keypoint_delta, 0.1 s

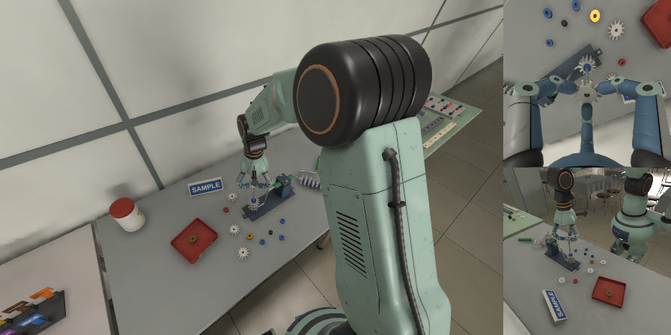R 8 573 460, 1 100 0, -88 1 48, 34, tips 0 -26 132, 22 12 132, -22 12 132. Base. Camera 755, 0 73 69, 100 0 0

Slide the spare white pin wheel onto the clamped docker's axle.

R500505500487500507513500493t500504498i494497497m507496497 B500500500
